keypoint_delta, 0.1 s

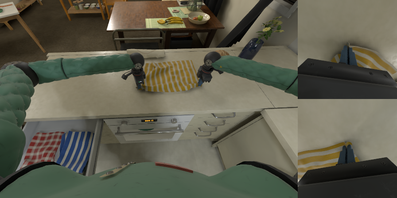R 362 652 583, 0 100 0, 5 0 -100, 3. L -67 627 538, 0 100 0, -29 0 96, 3. Base. Head 0 55. Camera 1579, 0 82 57, 100 0 0

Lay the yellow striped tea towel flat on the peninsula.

R500498500 L500500500501499495498499504 B500500500
